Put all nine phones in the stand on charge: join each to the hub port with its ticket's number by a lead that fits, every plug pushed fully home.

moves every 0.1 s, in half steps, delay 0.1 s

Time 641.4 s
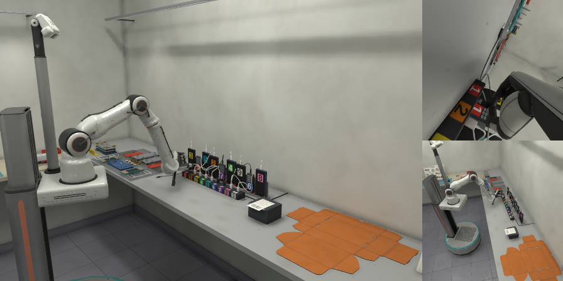C514 R464668778574522564434502575000t524556655i527573657m510564589r486561579l469559572e404555682

R496492503477504506500t501507497i501494497
R496492503477504506500i501493496r500500499
R496492503477502506500t502508496i502492495
R496492503479502505500t502509496i502491495
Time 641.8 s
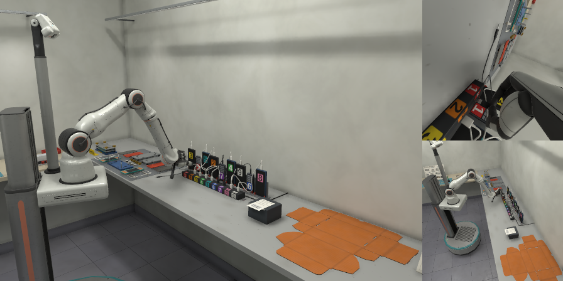C514 R463667779574535557436513575000t524556655i527573657m509564589r486561580l469559572e399547682

R500492500483504505500t502510495i502490494
R498494500486502504500m500500499
Rt501509496i501492495
R498496498t502509495i502491494
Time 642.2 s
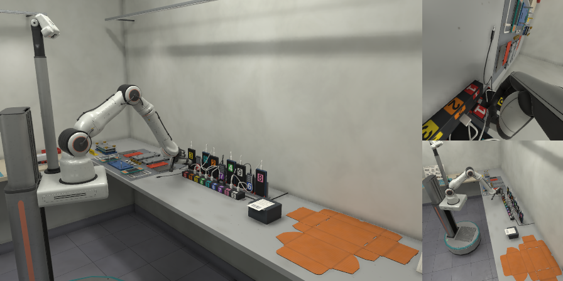C514 R463667779574545551436521574000t524556655i527573657m509564589r486561579l469559572e395543681

Rt502509496i502492495
R500496498500500500500t501506497i501494497
Rt501505498i501495497
Rm500500501
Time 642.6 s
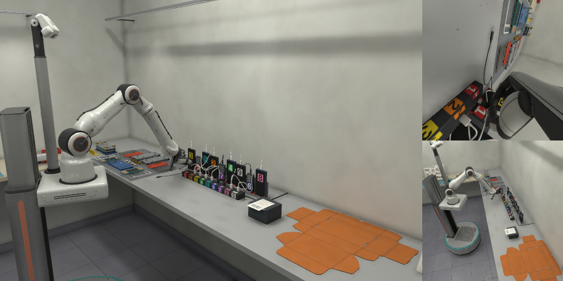C514 R463667779574545550436522574000t524556655i527573657m509564589r486561579l469559572e395542681

Rr500500501
Rl500500501
hold
hold
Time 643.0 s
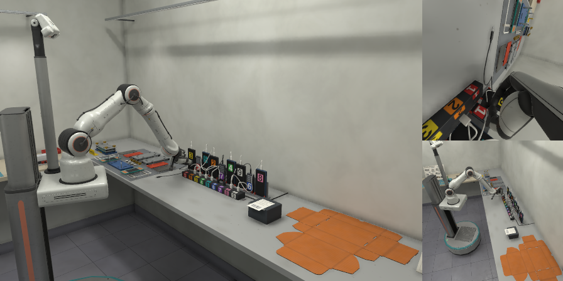C514 R463667779574545550436522574000t524556655i527574657m509564589r486561580l468559573e395542681

R501502504
R502506510
R502508510
R503508504
R502506502
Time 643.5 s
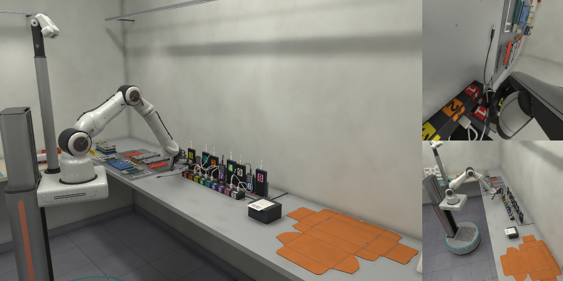C514 R463668781574545550436522574000t524556655i527574657m509564589r486561581l468559573e395544683

R503504504
R501502504
hold
hold
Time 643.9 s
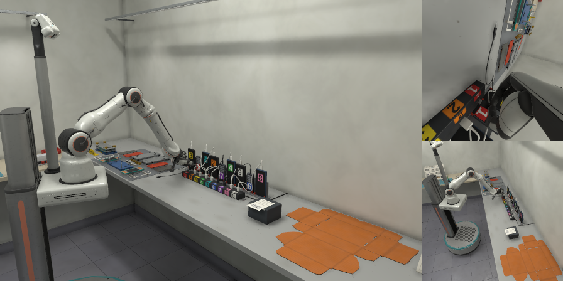C514 R464670783574545550436522574000t524556655i527574657m509564589r486561581l468559573e396546683

R498500498502500500500
R495504495511498492500
R492506487522494482500
R491506479525492476500t501506497i501494497l501500500
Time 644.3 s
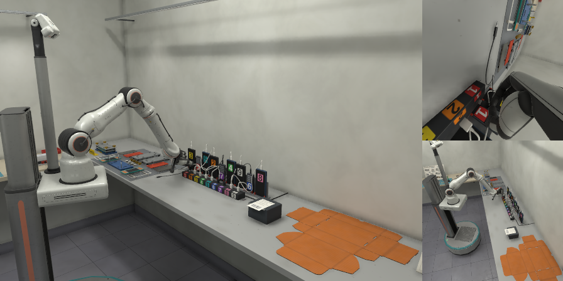C514 R464670783574542552436521574000t524556655i527574657m509564589r486561581l468559573e396547684

R491508479525494478500t501507496i501493496r499500499
R495508483523496494500t502508496
R503506483522498511500t502509495i501492495
R508506485521500519500t503510495i502491495r500500499l500500499
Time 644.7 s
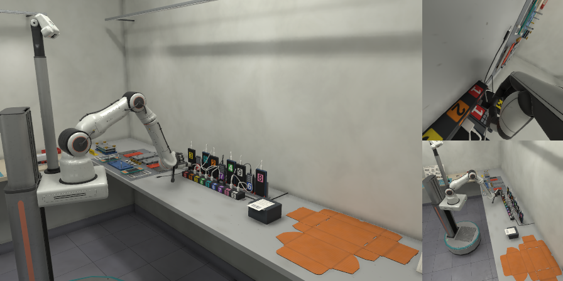C514 R462669780576523561435515575000t523556655i527574657m509564589r485561580l469559573e401553684

R504506487519500517500i502490494
R500506490512500510500
hold
hold
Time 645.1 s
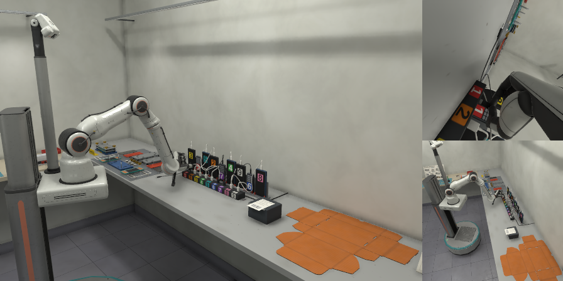C514 R464669779573523564434498575000t523556655i527574657m509564589r485561579l468559572e405557683

R499508494500486500500
R501510494498480500500
R501508496500504500500
R496508503500534502500
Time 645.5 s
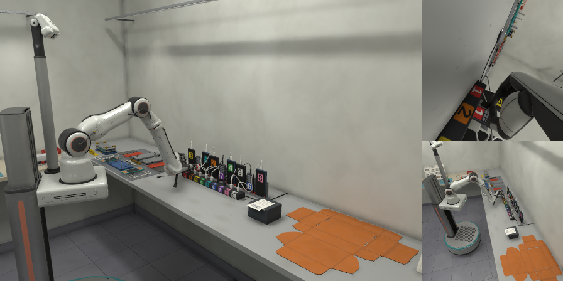C514 R464670779568523570429497570000t523556655i526574657m509564589r485561579l468559572e407559681

R494508501500528500500
R495508495500498498500
R499508492500484500500
R501508492
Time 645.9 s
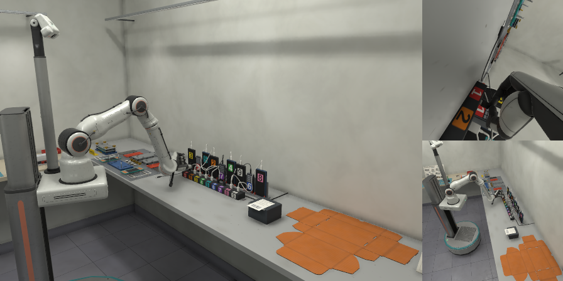C514 R464670779576523561438497578000t523556655i527574657m509564589r485561579l468559572e404558684

hold
hold
hold
R497510494496502501500
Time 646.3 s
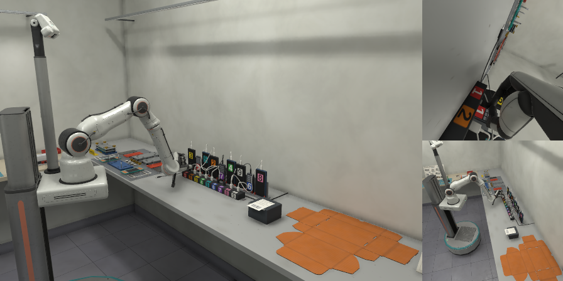C514 R464670779573523564434497575000t523556655i526574657m509564589r485561579l468559572e405559683

R495512493494504501500
R493518493496506503500
R493522491498506502500
R495522493498504500500
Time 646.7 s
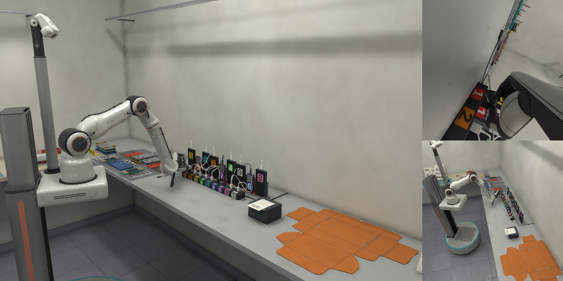C514 R463672778575525562437498577000t523556655i526574657m509564589r485561579l468559572e404558683

R495524493
hold
hold
R497518492
R497510492
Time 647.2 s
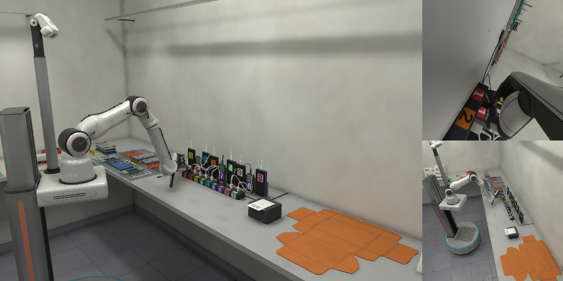C514 R463672778575524561437499578000t523556655i526574657m509564589r485561579l468559572e404558684

R497504494
R497498494
R497496494
hold
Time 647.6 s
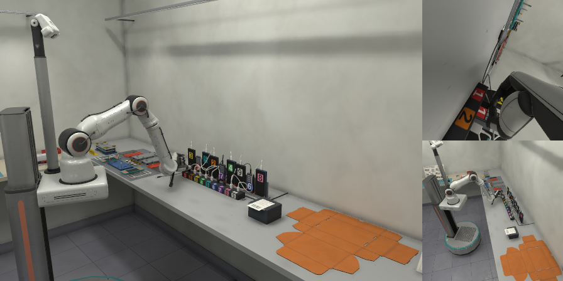C514 R463672778575526561438499578000t523556655i526574657m509564589r485561579l468559572e403557684

hold
Rt502508495i502492494m500500501r500500501l501499501
Rt502502497i501499497m500501504r500497504l502498505
Rt501495499i499508499m500496510r500499507l501497509
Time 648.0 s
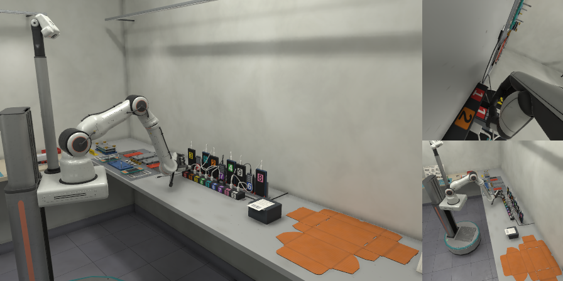C514 R463671778575525561438499578000t523556655i526574657m509564590r486561580l468559572e403557684

Rt501492500i499510500m500495511r500498508l501497509
Ri498509501m500499510l500499505
Ri499504500r500500503l501500503
Rm500501503r500500503l501500503
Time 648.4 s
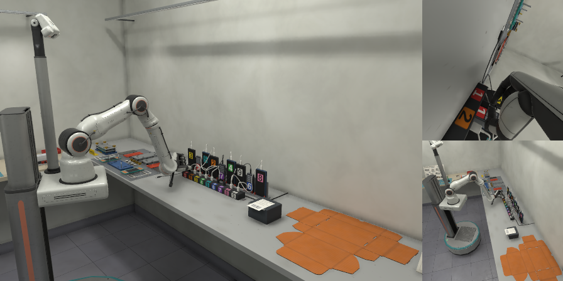C514 R463671778575525561438499578001t525549654i526584657m509560602r486558589l469555582e403557683

Rm500501502r500500503l501500502
R498496498
R495496497r500499502
R493494493
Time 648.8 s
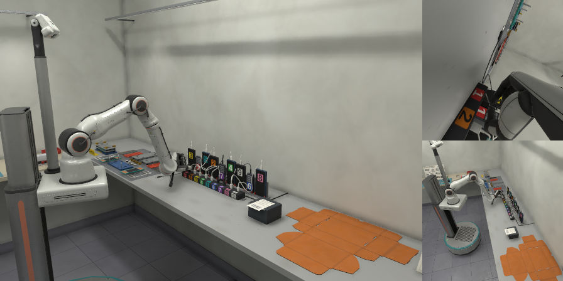C514 R463671778575525561438499578004t525548654i525585657m509562605r486558592l470555585e403556683

R490490489
R481480483
R470466474
R463456471498500511500
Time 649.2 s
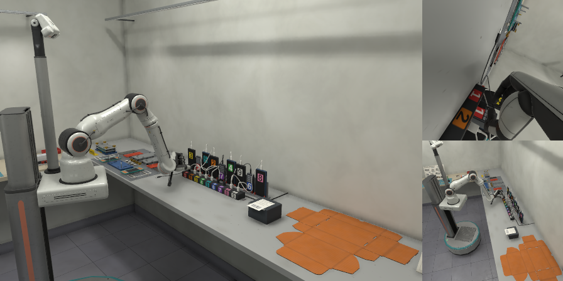C514 R460669776575526561438499578004t525548655i525585657m509562605r486557593l470555585e402554683

R463458473494500529500
R468468479492500542500
R475482486490498550500
R478492491486498553500
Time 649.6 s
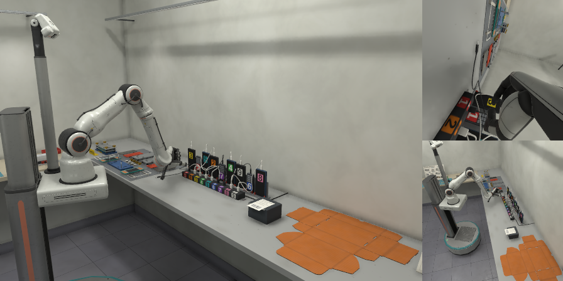C514 R452662770569541559439490578004t525548655i525585657m509562605r486557593l470555585e397541677

R479496493484500551500
R477496494481500548500
R476498492481498544500
R476500492480498542500
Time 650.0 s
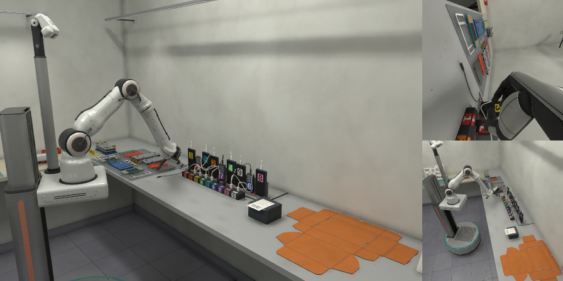C514 R446663769548570553444477580004t525548655i525585657m509562605r486557593l470555585e395535673

R474502492480496538500
R473502494479496536500
R473502494479494532500
R473502494476490530500
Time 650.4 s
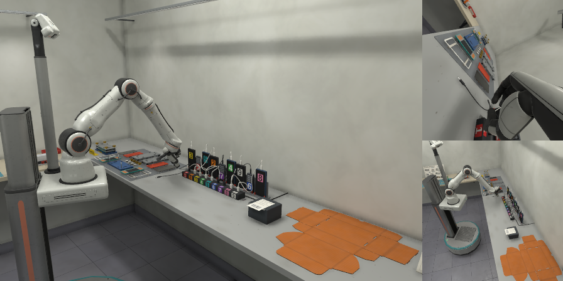C514 R440665767524588542450474582004t525548655i525585657m509562605r486557593l470555585e395535673

R473504494472488527500
R473504496469486523500
R471504498466482517500
R473502498468482513500
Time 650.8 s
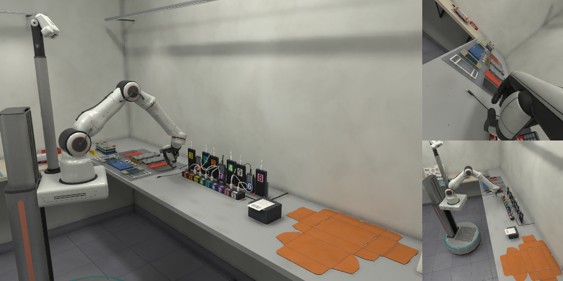C514 R433667765503597524447481582004t525548655i525585657m509562605r486557593l470555585e396539676

R477502498469482507500
R483502497474486504500
R488500498482490501500
R492500499490494500500
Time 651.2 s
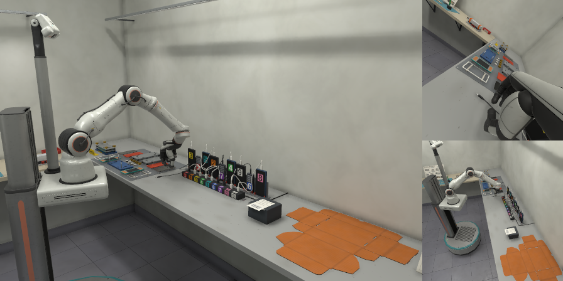C514 R428668764495600502437496577004t525548655i525585657m509562605r486557593l470555585e396544682

R496498499496498499500
R498498498498500500500
hold
hold
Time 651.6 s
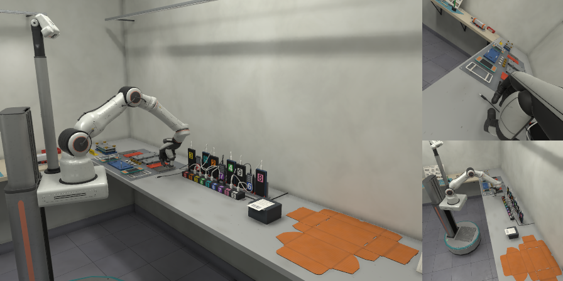C514 R427668764495600496435500576004t525548655i525585657m509562605r486557593l470555585e396546683

hold
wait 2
R497482496
R496470499498500500500
R490484512495504507500
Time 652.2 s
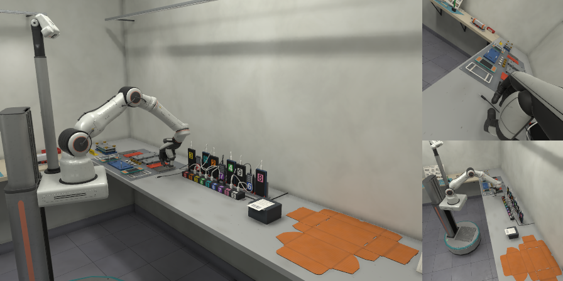C514 R427667764495600496435500576004t525548655i525585657m509562605r486557593l470555585e396545683

R482514525492508511500
R475550532488512516500
R469568537489512518500
R471568533490512516500
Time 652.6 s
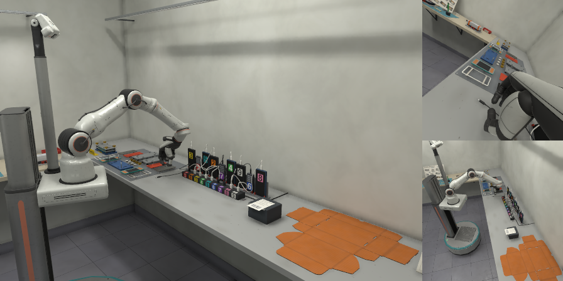C514 R423669768487599490439500579004t525548655i525585657m509562605r486557593l470555585e396551687

R476554526492510511500
R484534517495508507500
R491520509499506504500
R497508505
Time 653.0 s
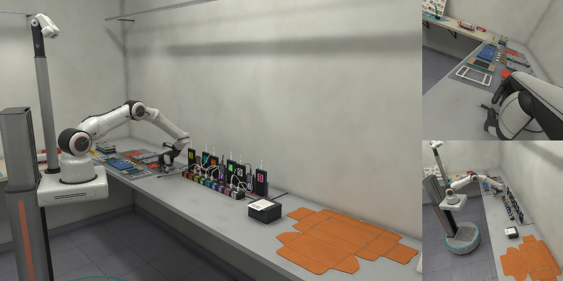C514 R417682774476596484445501583004t525548655i525585657m509562605r486557593l470555585e398566693

R496504501
R498500500500500500500
hold
R500498498
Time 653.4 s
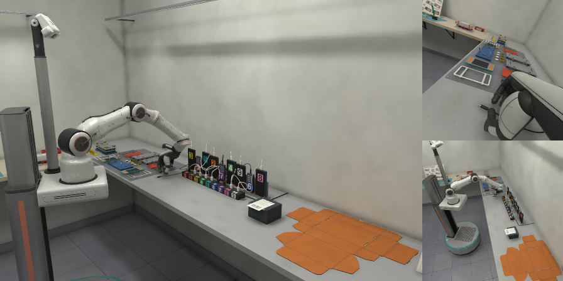C514 R417683775475596484446500584004t525548655i525585657m509562605r486557593l470555585e398567694

R497498496
hold
hold
hold
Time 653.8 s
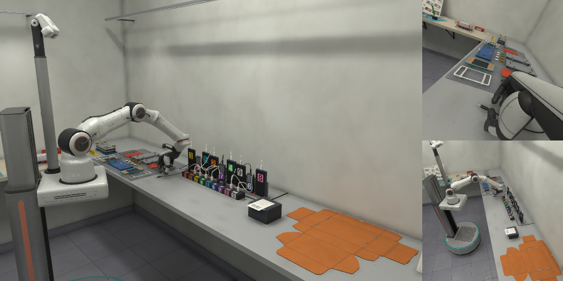C514 R417683775475596484446500584004t525548655i525585657m509562605r486557593l470555585e398567694

R500500498500502500500
R500504498500504500500
R500508498500504500500
R502508498502504500500
R502506498502504500500
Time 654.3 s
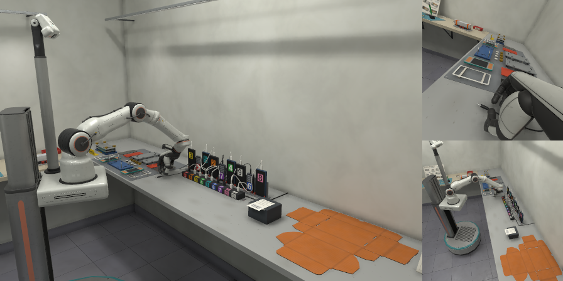C514 R417685775475596484448500585004t525548655i525585657m509562605r486557593l470555585e398568694

R502506498500504500500
R500508498500504498500
R500508498
R498506498
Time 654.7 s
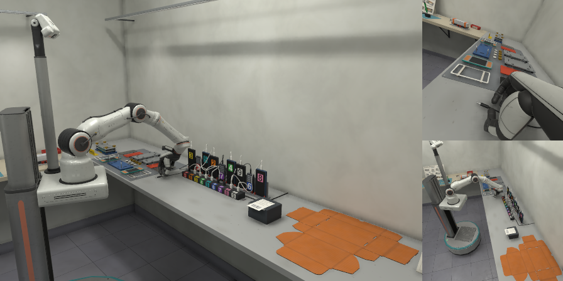C514 R417687775475596485450500587004t525548655i525585657m509562605r486557593l470555585e399568694

R498506498
R500506498
R500506498
R500508498
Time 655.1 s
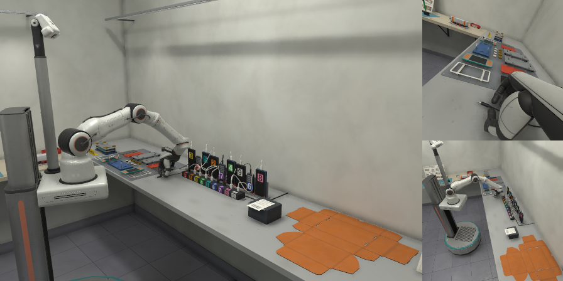C514 R417689775475596485451500587004t525548655i525585657m509562605r486557593l470555585e399569694

R500498498
hold
hold
R497498496
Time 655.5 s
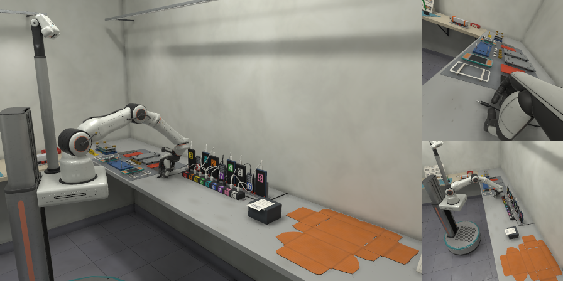C514 R418689776475596485451500587004t525548654i525585656m509562605r486557593l470555585e399569694

hold
hold
Rt499502500i500497500
Rt500504500i501495500
hold
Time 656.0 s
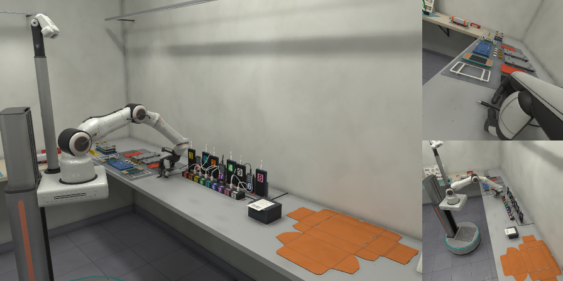C514 R417689775475596485451500587002t524549654i525584656m509562605r486557593l470555585e399569694

Rt500503500i500495500
Rt500503500i500495500
hold
Rt500503500i501495500
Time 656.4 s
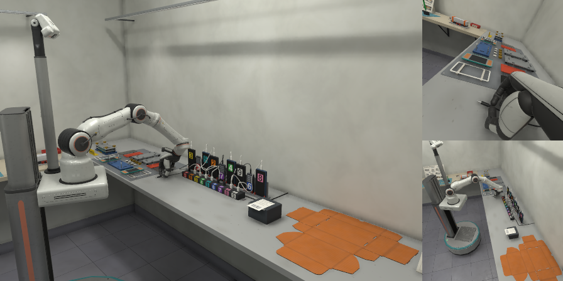C514 R417689775475596485451500587000t525554654i526578657m509562605r486557593l470555585e399569694

Rt500503500
Rt500503500
Rt500501500i500498499
Rt500503498i500495497m500500497r500500498l500500498
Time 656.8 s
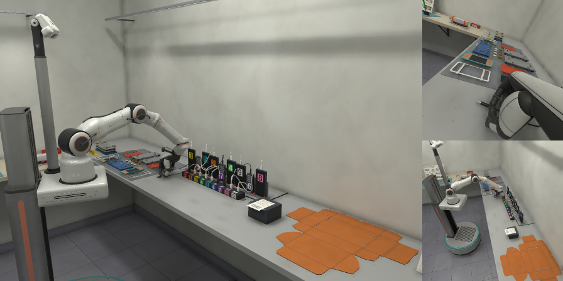C514 R417689775475596486451500587000t525556655i527575657m509562605r486557593l470555585e399569694

Rm500500496r500500496l501501497
Ri501496498m500500495r500500496l501501496
Rm500500496r500501496l501501497
Rm500500496r500501496l500500497
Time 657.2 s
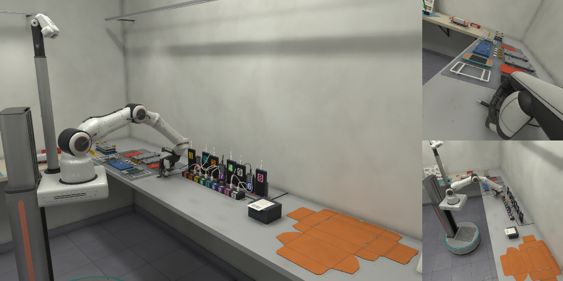C514 R417689775475596485451500587000t525555654i527574656m509562600r486557589l470556581e399569694

Rm500500496r500501496l500501497
Rm500500496r500501496l500501497
R498494498m500500496r500501496l501501497
R500480498m500500496l500501497
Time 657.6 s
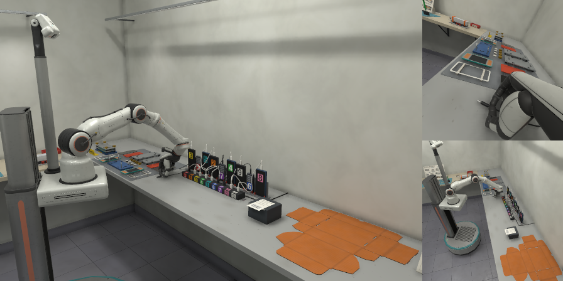C514 R417689775475596485451500587000t525555654i527574656m509562595r486558584l469558577e399569694

R502462498502500500500m500501496r499501497l500501497
R510440500506502497500
R523426502513502494500
R543426505524502484500t500504498i500496498r500502499
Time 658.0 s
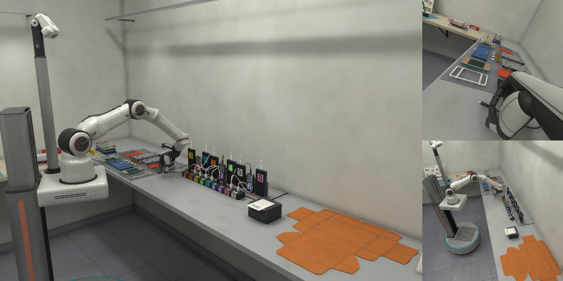C514 R419680776477597489451498587000t524555654i527574656m509563591r486559581l469559574e398563692

R560434509531504477500
R571440511534504470500
R575444512531502467500
R575446512529502463500t501505498i501496498m500501499
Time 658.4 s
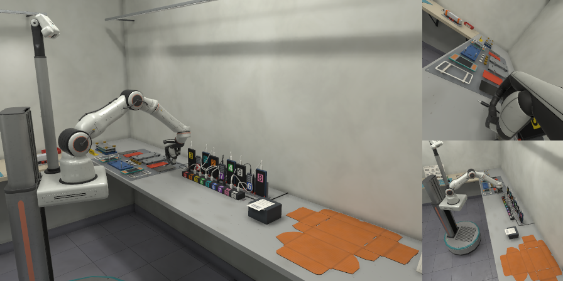C514 R434666780495599512452487587000t524555654i527573656m509563591r486561580l469559573e397550685

R575446512526502459500t501506497i501495497
R573446515521502456500t501507497i501494497r500500499l500501499
R571448515519500454500i501493496m500500499
R574448517515500453500t501509496
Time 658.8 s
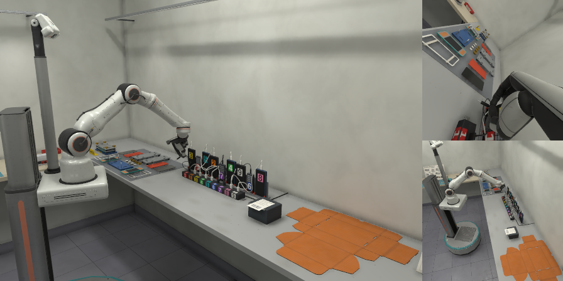C514 R452655785524592529449487585000t524556654i527573656m510564590r486561580l469559573e395542680

R574450517513500453500i501492496
R572452517509500454500
R568460518505500455500
R558476519504500463500i502491495
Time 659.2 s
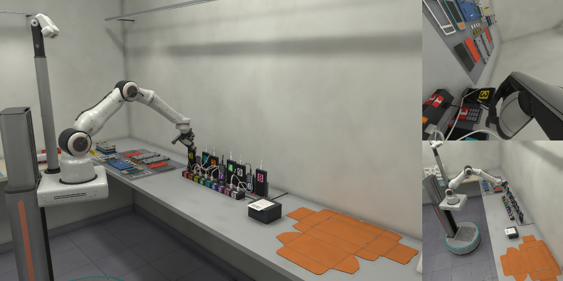C514 R470644789553577536446498584000t524556655i527573657m510564589r486561580l468560572e394538678

R546496519502500471500
R531510515501500484500
R514514510501500494500
R505510503
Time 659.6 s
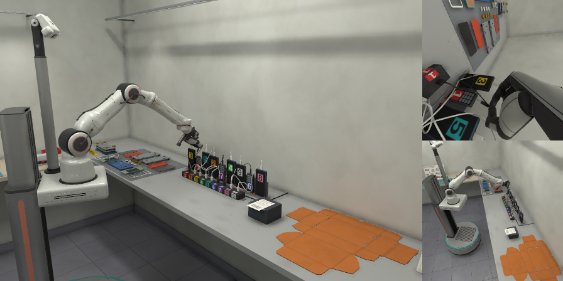C514 R480644793565566537446506584000t525556655i527573657m510564589r486561580l468560572e395541680

R500504502t501507497i501494497r499501499
R498500500t500505498i500496498
Rr499500500
Rm500500501r500500501
